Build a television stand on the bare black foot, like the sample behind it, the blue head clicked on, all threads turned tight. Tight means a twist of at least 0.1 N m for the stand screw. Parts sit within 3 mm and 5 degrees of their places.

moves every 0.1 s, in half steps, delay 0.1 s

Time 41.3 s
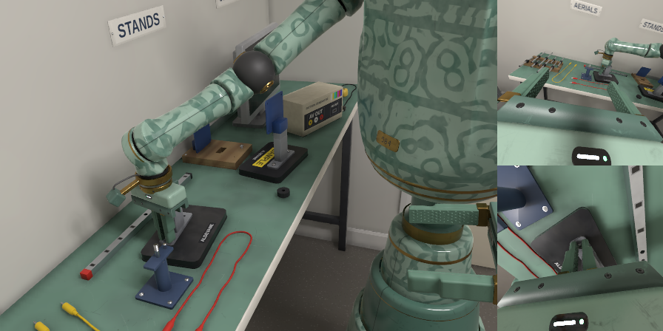C529 R445637425501600500422501563010e494566476 L535578342406512531531502595110e657560342

R498498501500518500510
R500498500500458500504
R502500499498412501500
R502500499498390501500
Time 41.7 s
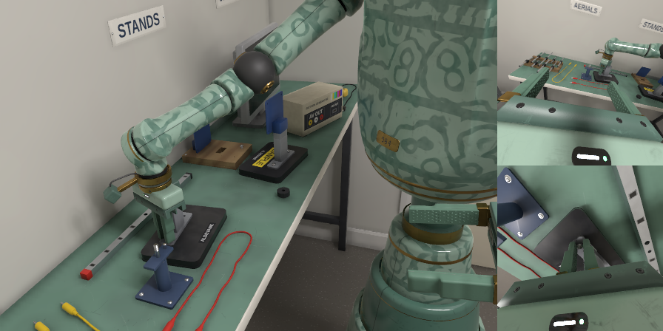C529 R445637425501600500427501568013e494566476 L535578342406512531531502595110e657560342

R503500501500386500500
R503498501500386500500
R503500501500394500500
R501500502500434500500
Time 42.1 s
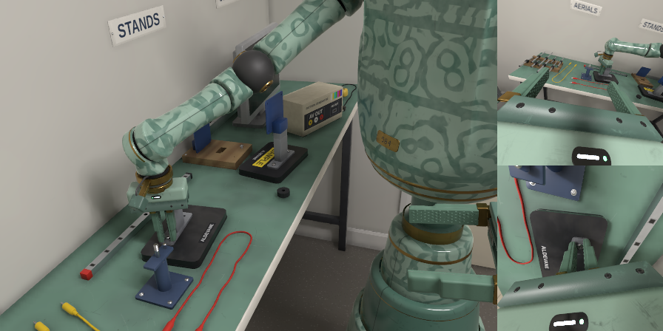C529 R445637425501600500400501493014e494566477 L535578342406512531531502595110e657560342

R500500500500482500486
R500498500500542500500e497498502
R499498498500588500500
R499498498500610500500
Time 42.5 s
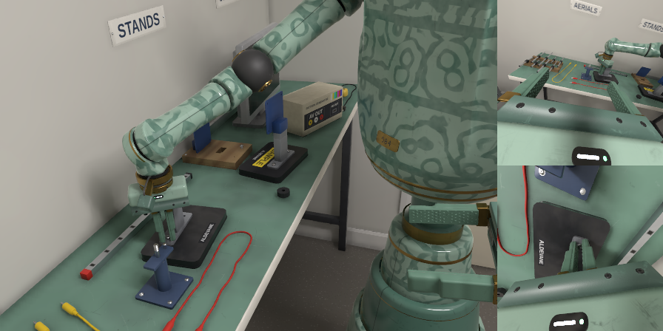C529 R445637425501600500401501486010e493566477 L535578342406512531531502595110e657560342

R497498499500614500500
R498498501501614502500
R498498501501606502500
R498498501500566500500
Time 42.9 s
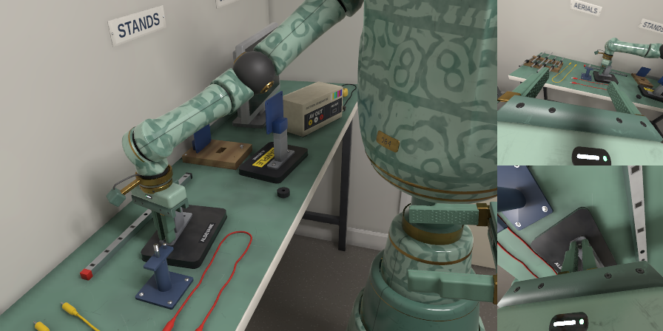C529 R445637425501600500417501555010e494567476 L535578342406512531531502595110e657560342

R500498500500518500510
R500498500500458500504
R500500500498412501500
R502500499498392501500
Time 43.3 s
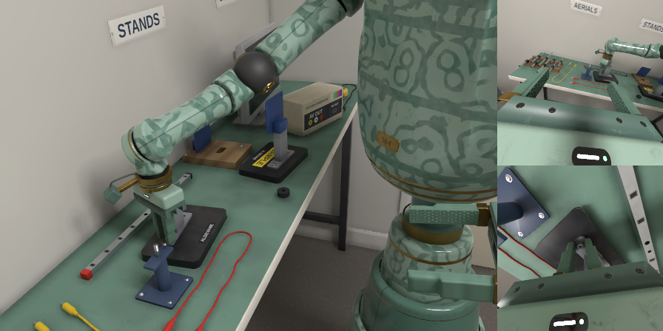C529 R445637425501600500421501561013e494567476 L535578342406512531531502595110e657560342

R503500501500388500500
R503498501500386500500
R501500502500394500500e492492505
R500500500500434500500
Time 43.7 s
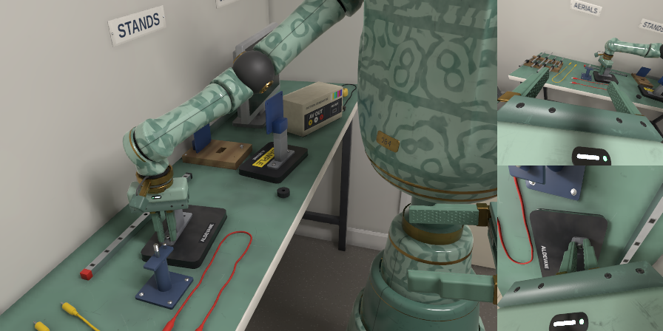C529 R446637425501600500401501483014e494566477 L535578342406512531531502595110e657560342

R500498500500474500500
hold
hold
R500500500500548500486
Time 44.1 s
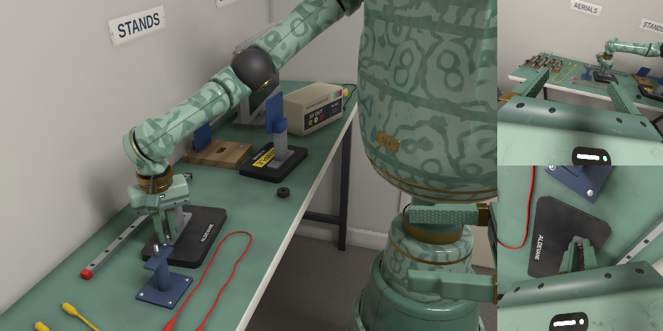C529 R445637425501600500407501463014e493565478 L535578342406512531531502595110e657560342

R500500500500594500500
R500500500500614500500
R498500501500614500500
R498500501500614500500
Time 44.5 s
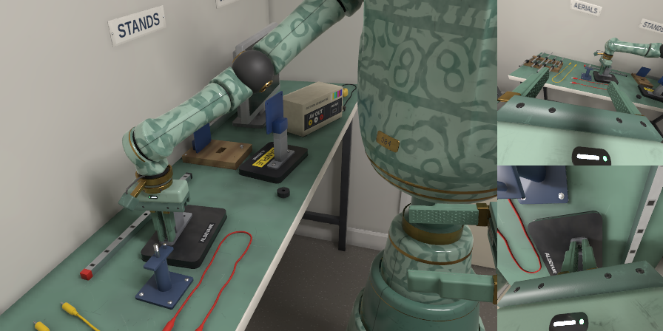C529 R445637425501600500404501527010e493566477 L535578342406512531531502595110e657560342

R498500501500604500500
R498500501500566500500
R500500500500518500510
R500500500500458500504
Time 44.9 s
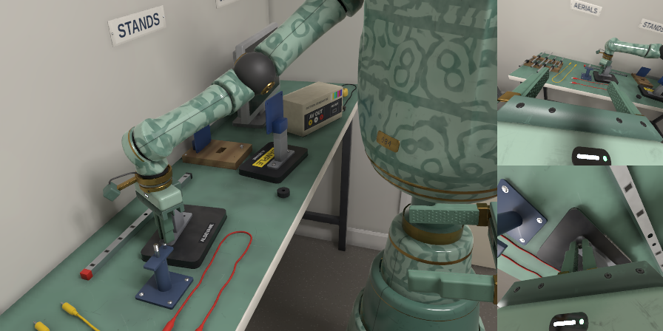C529 R445637425501600500435501576010e494567476 L535578342406512531531502595110e657560342

R502500499500412500500
R502498499500390500500
R503498501498388501500
R501498502498386501500
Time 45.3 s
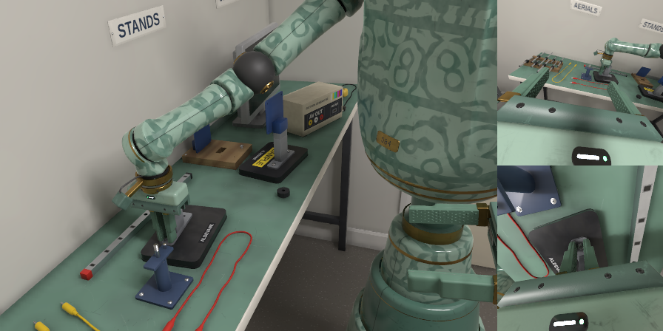C529 R445637425501600500406501534014e494566476 L535578342406512531531502595110e657560342

R501500502500394500500e492492505
R502500499500432500500
R500500500500484500486
R500500500500542500500
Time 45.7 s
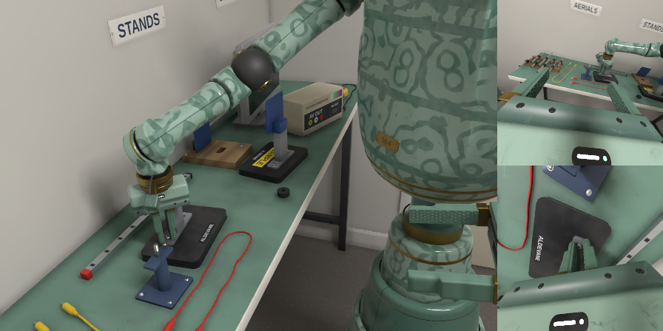C529 R445637425501600500406500465014e493566478 L535578342406512531531502595110e657560342

R500498500500588500500
R498498501500610500500
R498498501500614500500
R498498501502614499500
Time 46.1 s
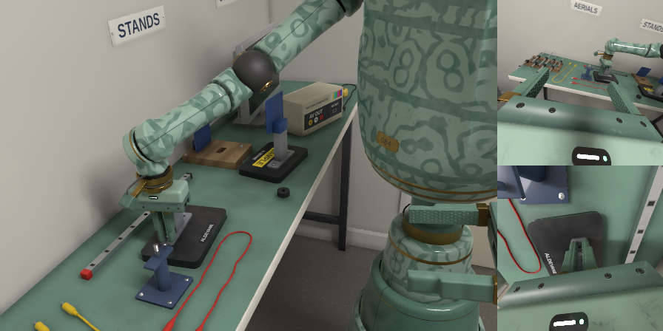C529 R445637425501600500404501527010e493566477 L535578342406512531531502595110e657560342

R498498501502606499500
R498498501500568500500
R500498500500518500510
R500498500500458500504
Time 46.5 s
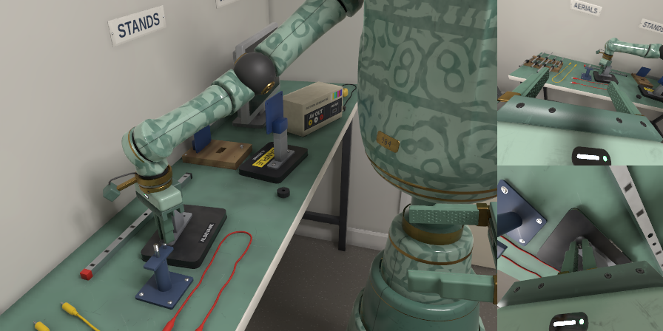C529 R445637425501600500436501577010e494567476 L535578342406512531531502595110e657560342

R503500501499410498500
R503500501497390499500
R502500499498388501500
R503500501500388500500e492492505
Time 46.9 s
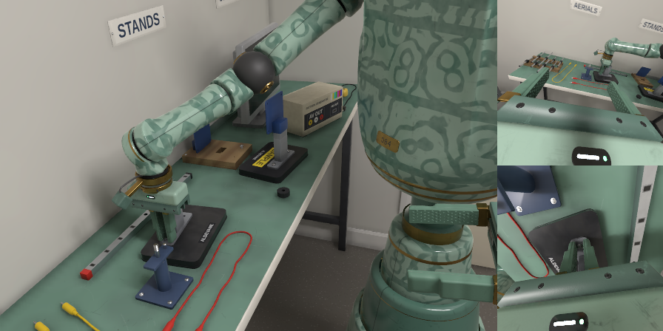C529 R445637425501600499403501524014e494567477 L535578342406512531531502595110e657560342

R503498501500394500500
R501498502500432500500
R500500500500482500486
R500500500500542500500
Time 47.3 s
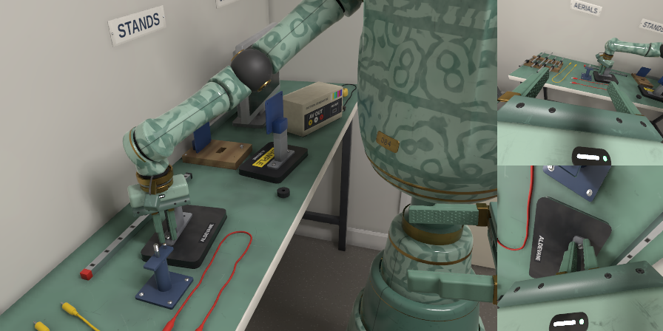C529 R446637425501600500406501465014e493566478 L535578342406512531531502595110e657560342

R500500500500590500500
R499500498500612500500
R498500501500614500500
R498498501500612500500
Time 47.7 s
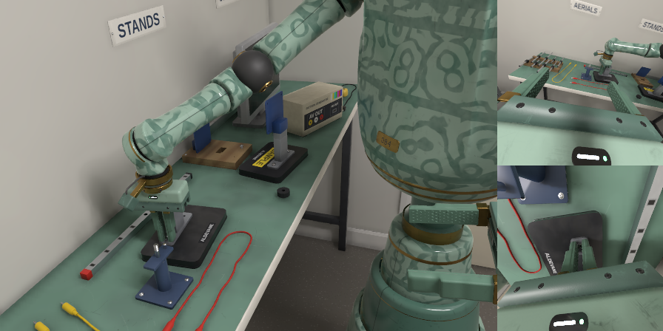C529 R445637425501600500404501527010e493566477 L535578342406512531531502595110e657560342

R498498501500604500500
R498498501500568500500
R500498500500518500510
R500498500500458500504
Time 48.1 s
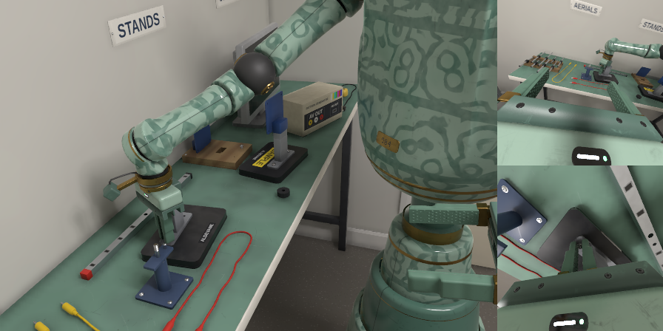C529 R445637425501600499436501577012e494567477 L535578342406512531531502595110e657560342

R500500500500412500500
R502500499500390500500
R502500499498388501500
R503498501498386501500e493492507
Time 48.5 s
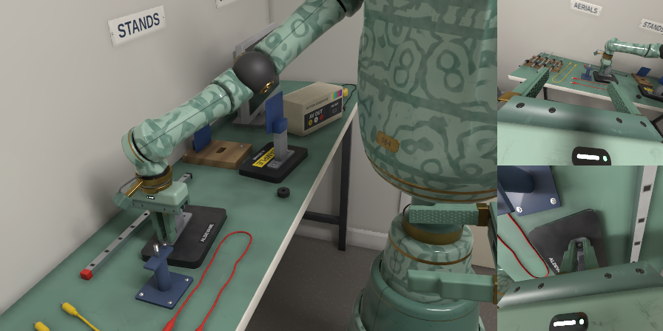C529 R445637425501600500403501524014e494567476 L535578342406512531531502595110e657560342

R502500503500394500500
R501500502500432500500
R502500499
R502498499500496500500
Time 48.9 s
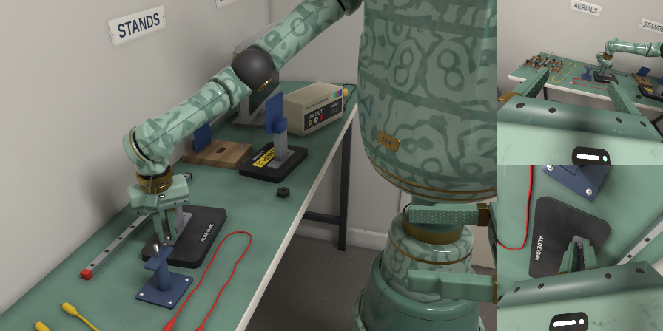C529 R445637425501600500407501464014e493565477 L535578342406512531531502595110e657560342

hold
R500500500500508500486
R500500500500548500500
R500500500500588500500
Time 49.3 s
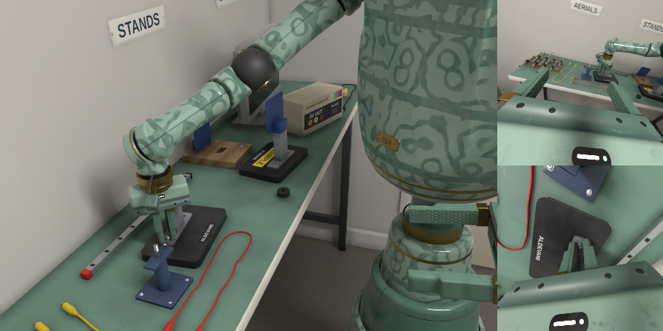C529 R446637425501600500406501466014e493565477 L535578342406512531531502595110e657560342

R498500501500610500500
R498500501500614500500
R498498501500612500500
R498498501502606499500
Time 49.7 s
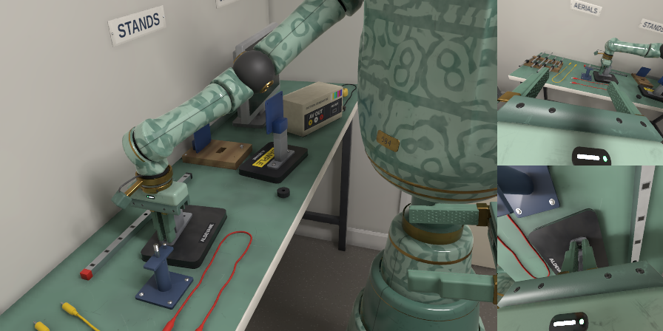C529 R445637425501600499411501546010e494566477 L535578342406512531531502595110e657560342

R498498501502568499500
R500498500500518500504
R500498500498456501500
R502498499498410501500
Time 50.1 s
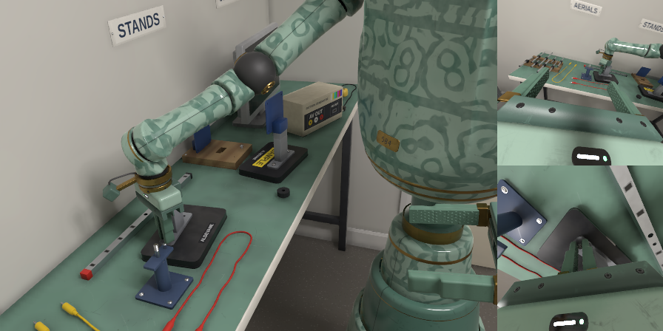C529 R445637425501600500433501574014e494567476 L535578342406512531531502595110e657560342

R502500499500390500500
R503500501500386500500e492492505
R503500501500386500500
R501498502500396500500
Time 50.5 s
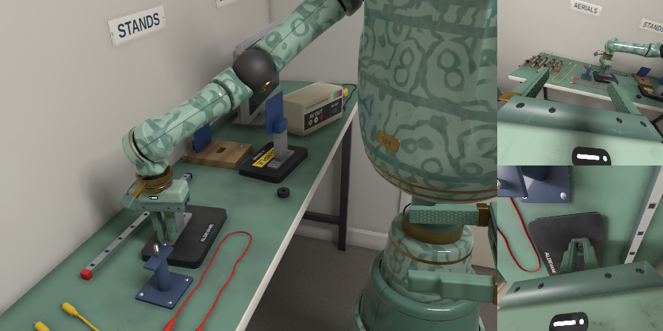C529 R445637425501600500400501503014e493566477 L535578342406512531531502595110e657560342

R503498501500434500500
R500500500500482500486
R500500500500542500500
R500500500500590500500
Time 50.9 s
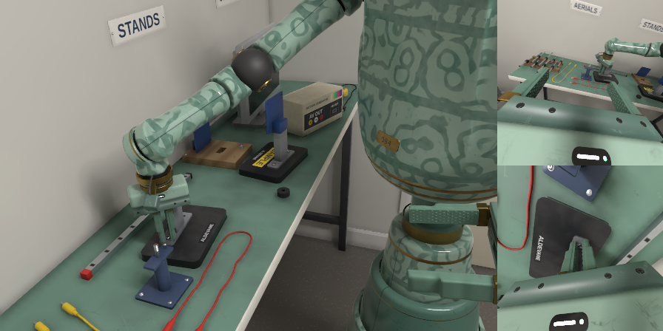C529 R446637425501600500405501469010e493565477 L535578342406512531531502595110e657560342

R498500501500610500500
R498500501500614500500
R498500501500614500500
R498500501500606500500
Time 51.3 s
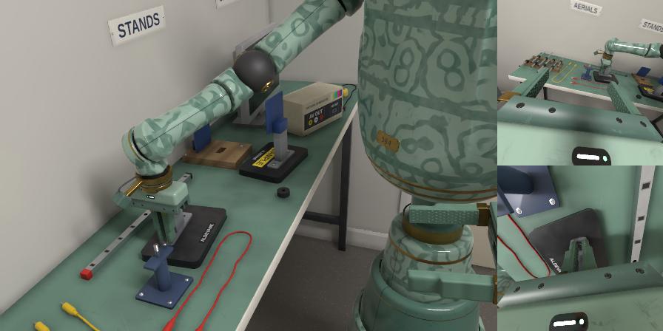C529 R445637425501600500407501537010e494566476 L535578342406512531531502595110e657560342

R498500501500566500500
R500500500500518500510
R500500500500458500504
R500500500500410500500e492494505
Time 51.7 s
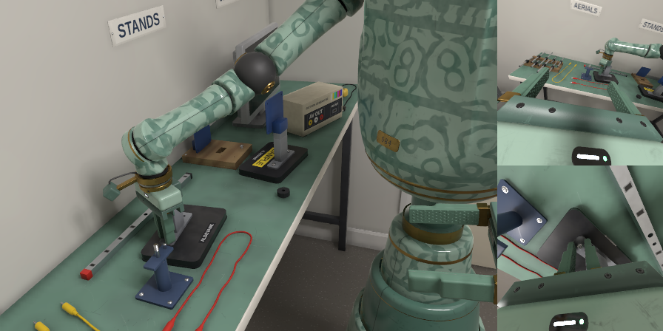C529 R445637425501600500432501574020e494567476 L535578342406512531531502595110e657560342

R502498499498390501500
R502498499498386501500
R503500501500388500500
R503500501500394500500
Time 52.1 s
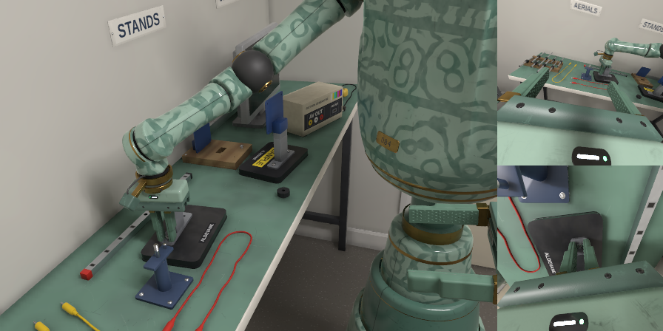C529 R445637425501600500400501503014e493566477 L535578342406512531531502595110e657560342

R503500501500434500500
R500498500500482500486
R500498500500542500500
R500500500500588500500
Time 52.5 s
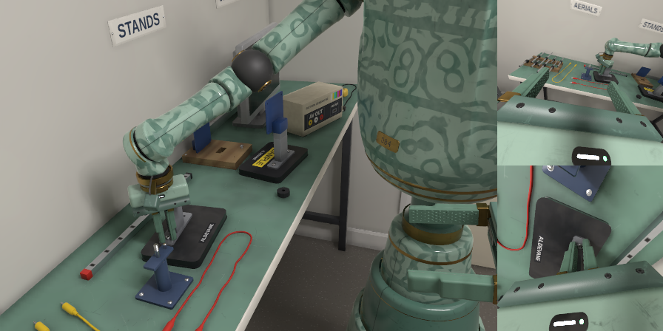C529 R446637425501600500406501466012e493566478 L535578342406512531531502595110e657560342

R498500501500610500500
R498500501500612500500
R498500501500614500500e501498497
R498500501500606500500
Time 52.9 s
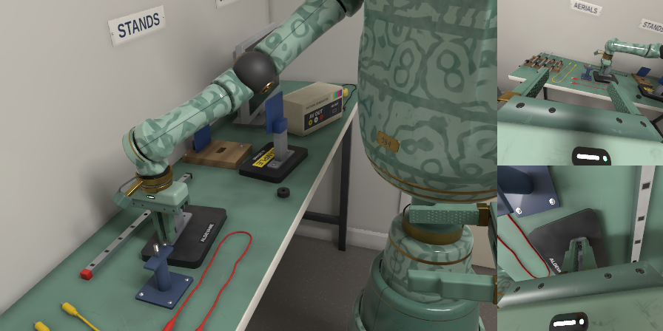C529 R445637425501600500411501546010e494567477 L535578342406512531531502595110e657560342

R498498501500568500500
R498498501500518500510
R500498500500458500504
R502500499500412500500
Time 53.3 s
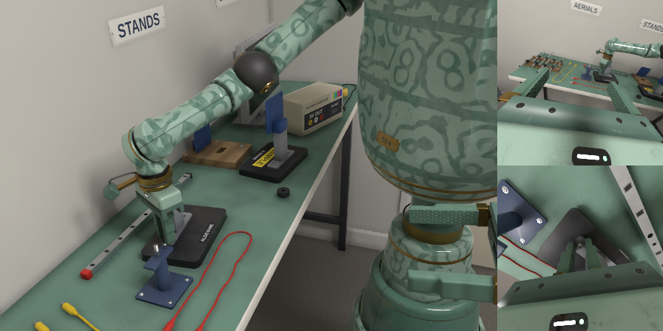C529 R445637425501600499435501576020e494566477 L535578342406512531531502595110e657560342

R502500499500390500500
R503500501500386500500
R503498501500386500500
R503498501500394500500
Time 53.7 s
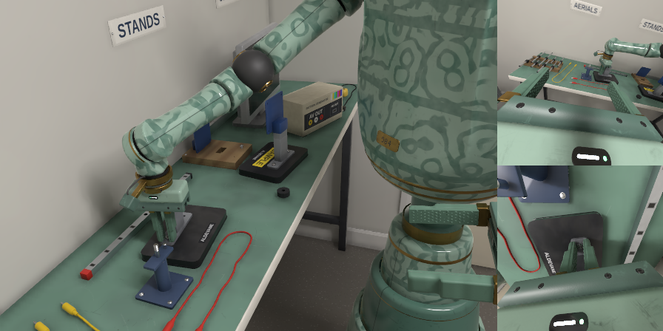C529 R445637425501600500400501503014e493566477 L535578342406512531531502595110e657560342

R500500500500434500500
R500500500500476500500
hold
hold
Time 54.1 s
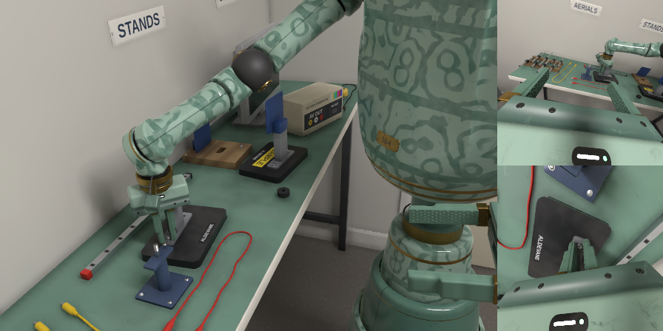C529 R445637425501600500407501464014e493565477 L535578342406512531531502595110e657560342

R500500500500548500486
R500500500500594500500
R500500500500612500500
R498500501500612500500e499500503
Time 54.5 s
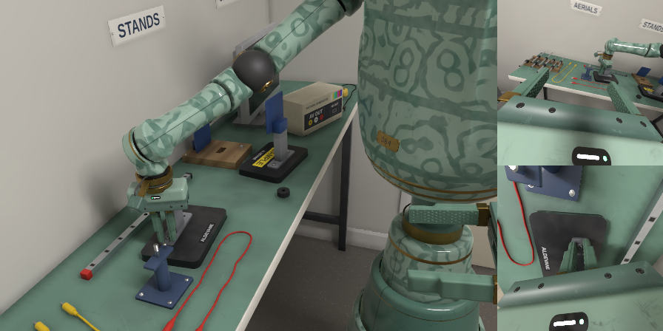C529 R445637425501600500400501506014e493566477 L535578342406512531531502595110e657560342

R498498504500612500500
R498498504500606500500
R499498503500568500500
R499498503500518500504
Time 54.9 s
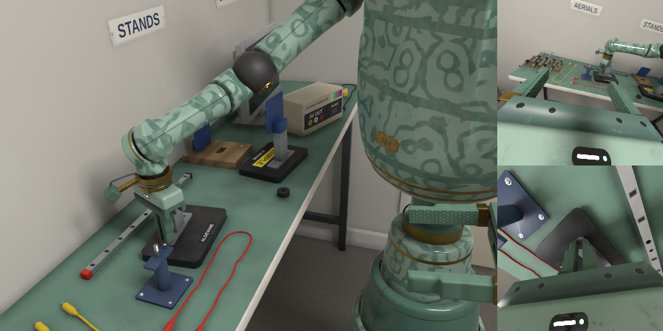C529 R445637425501600499433501574010e494567477 L535578342406512531531502595110e657560342

R500498500500458500500
R502498499500410500500
R502500499500390500500
R503500501500388500500
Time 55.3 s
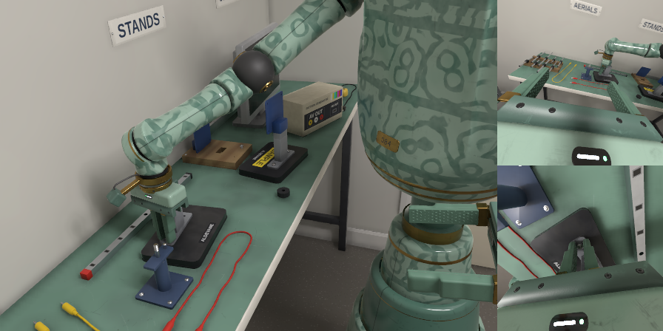C529 R445637425501600500410501543014e494566477 L535578342406512531531502595110e657560342

R503498501500386500500
R503498501498394501500
R500500500498432501500
R500500500500482500486
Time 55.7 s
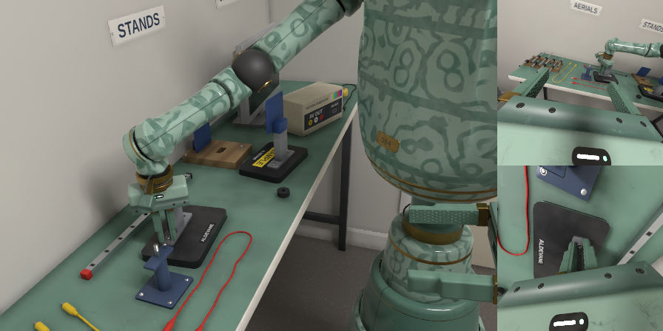C529 R445637425501600500403501475014e493566478 L535578342406512531531502595110e657560342

R500500500500542500500
R499498498500588500500
R499498498500610500500
R497498499500614500500e500498496
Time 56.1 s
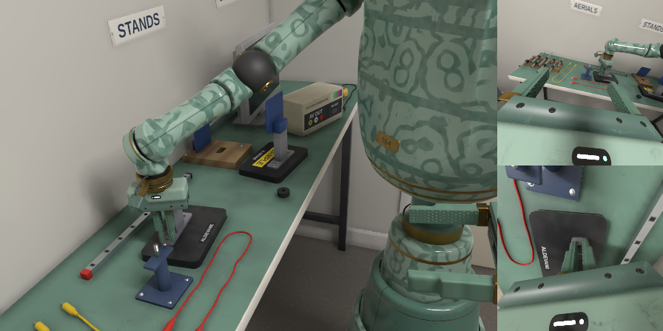C529 R445637425501600500400501505010e493566477 L535578342406512531531502595110e657560342

R497498499500616500500
R498498501500606500500
R498498501500566500500
R498498501500518500510
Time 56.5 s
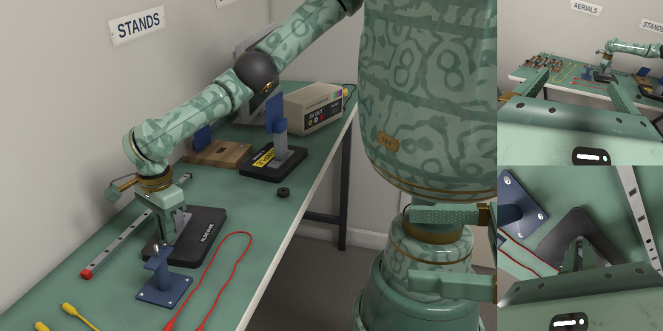C529 R445637425501600500433501574010e494567477 L535578342406512531531502595110e657560342

R499498498500458500504
R502500499500412500500
R502500499500390500500
R501500502500386500500
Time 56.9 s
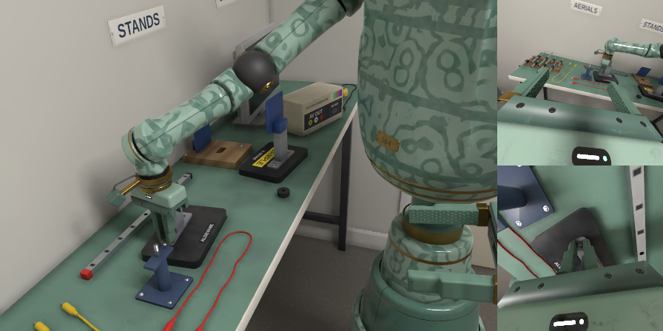C529 R445637425501600500410501544014e494566476 L535578342406512531531502595110e657560342

R501498502498386501500
R503498501498394501500
R503500501500432500500
R502500499500482500486
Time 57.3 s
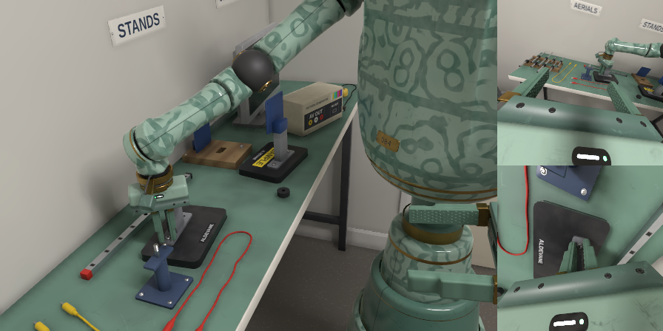C529 R445637425501600500403500474014e493566478 L535578342406512531531502595110e657560342

R500500500500542500500
R500500500500590500500e497498499
R498500501500610500500
R498500501500612500500
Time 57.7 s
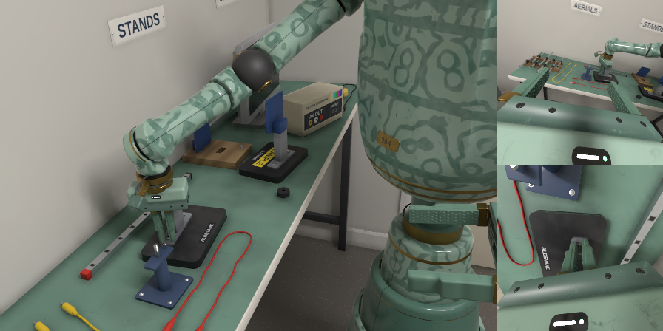C529 R445637425501600500400501496010e493566477 L535578342406512531531502595110e657560342

R498500501500612500500
R498500501502606499500
R498500501500568500500
R498500501500518500510
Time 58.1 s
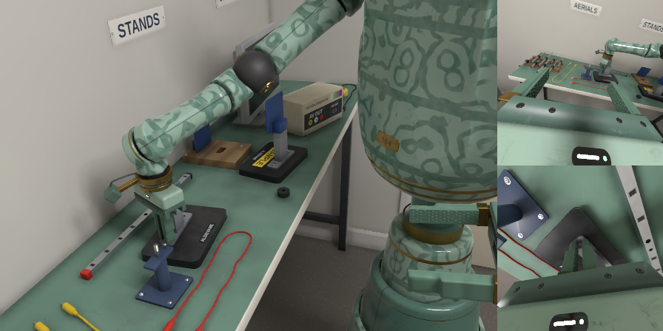C529 R445637425501600500428501570010e494566476 L535578342406512531531502595110e657560342

R500500500500458500504
R500500500500412500500
R502498499498390501500
R502498499498386501500
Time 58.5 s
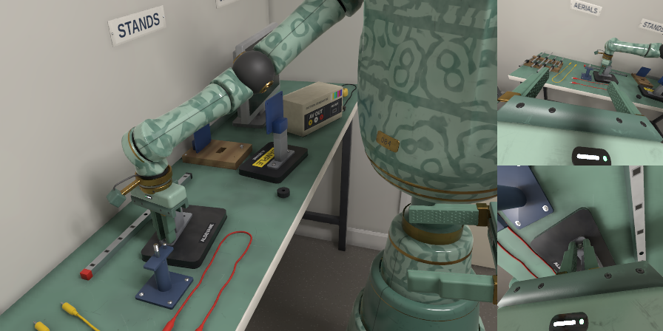C529 R445637425501600500410501544014e494566476 L535578342406512531531502595110e657560342

R503500501500386500500
R503500501500394500500
R503500501499432498500
hold
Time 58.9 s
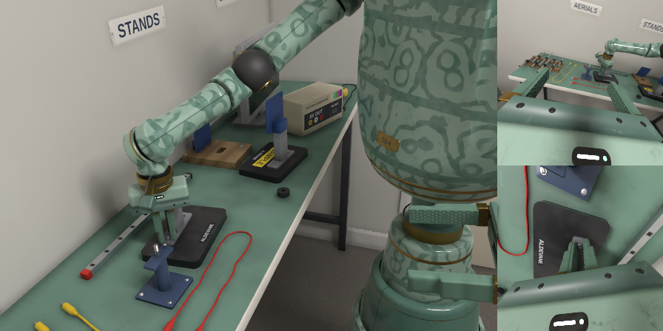C529 R446637425501600500405501468014e493566477 L535578342406512531531502595110e657560342

R500498500500496500500
hold
hold
R500500500500548500486
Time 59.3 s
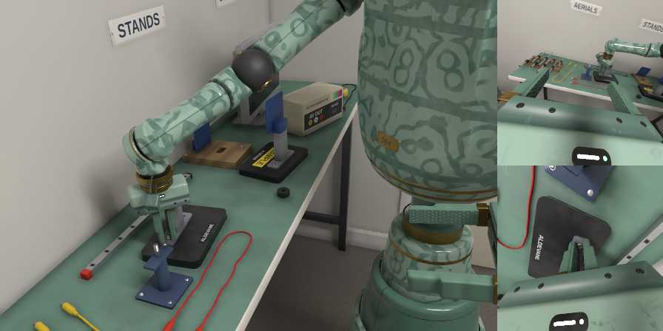C529 R446637425501600500407501463014e493566477 L535578342406512531531502595110e657560342

R500500500500594500500
R498500501500612500500e499500498
R498500501502612499500
R498500501502614499500
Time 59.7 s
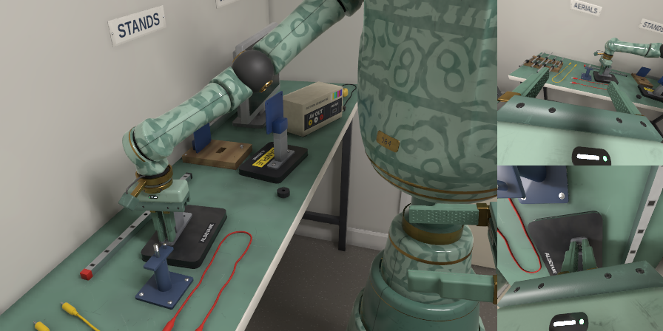C529 R445637425501600499401501516010e493566477 L535578342406512531531502595110e657560342

R498500501501606502500
R498500501501566502500
R498500501500518500510
R500500500500458500504
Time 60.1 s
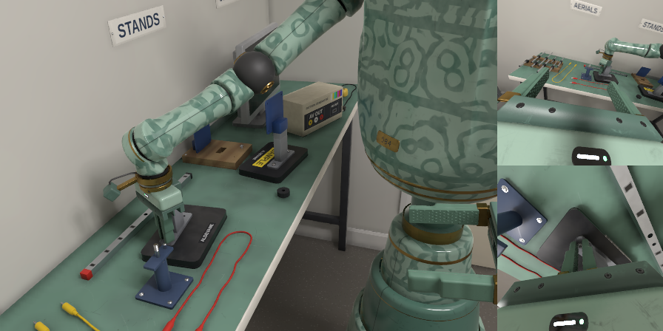C529 R445637425501600500436501577012e494567476 L535578342406512531531502595110e657560342

R502498499500412500500
R502498499498390501500
R501500502498388501500
R503500501500388500500
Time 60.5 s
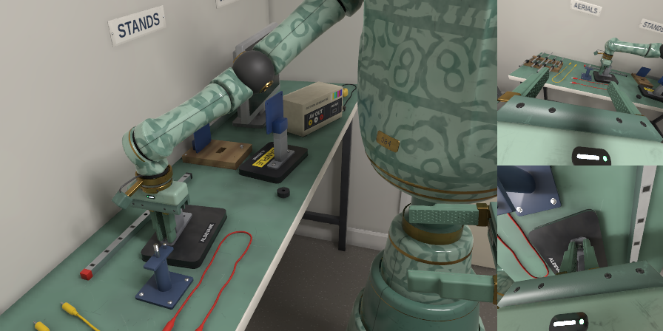C529 R445637425501600500406501534014e494566477 L535578342406512531531502595110e657560342

R502498499500394500500
R502498499500432500500
R501500502500482500486
R500500500500542500500
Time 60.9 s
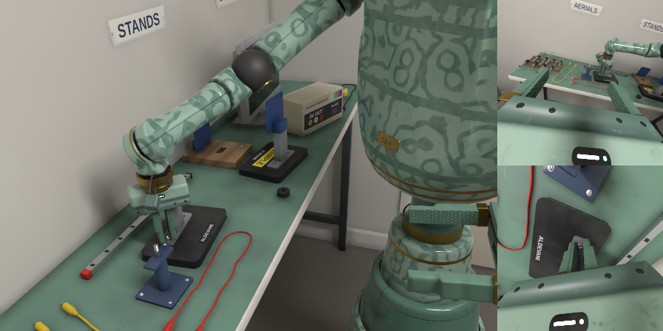C529 R445637425501600500406501465014e493566477 L535578342406512531531502595110e657560342

R498500501500588500500e499498498
R498500501500610500500
R498500501500614500500
R498500501502614499500
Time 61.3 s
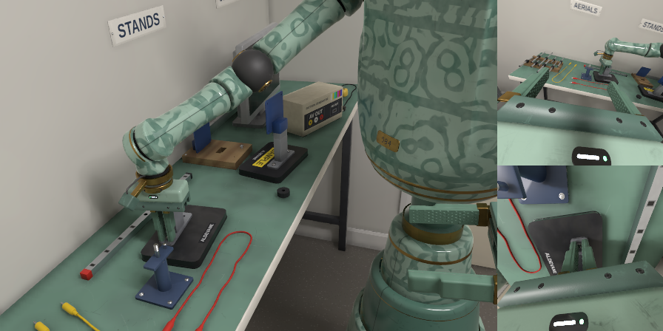C529 R445637425501600500404501526009e493566477 L535578342406512531531502595110e657560342

R498500501502606499500
R498500501500568500500
R498500501498518501510
R500500500498458501505
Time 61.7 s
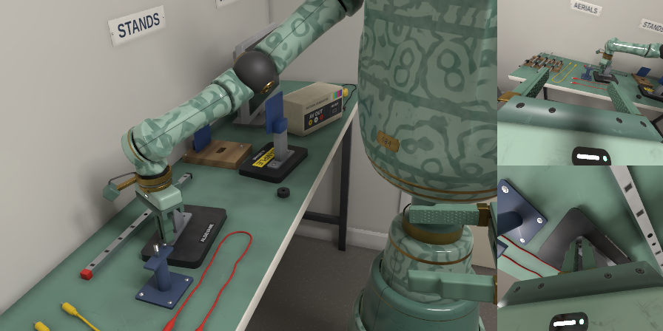C529 R445637425501600500436501577010e494566476 L535578342406512531531502595110e657560342

R503502501500412500500
R502500499500390500500
R502498499500388500500
R501498502500386500500
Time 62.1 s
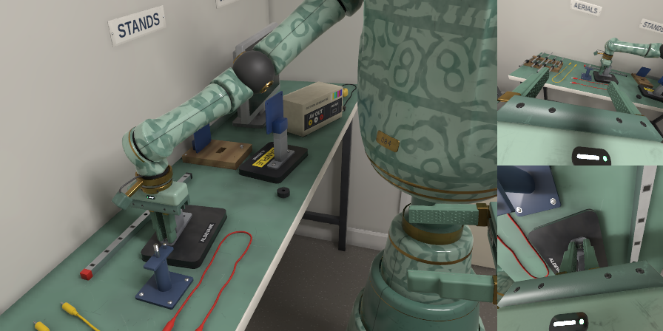C529 R445637425501600500403501524014e494566477 L535578342406512531531502595110e657560342

R501500502499394498500
R503500501499432498500
R502500499500484500486
R500500500501542502500e498498504
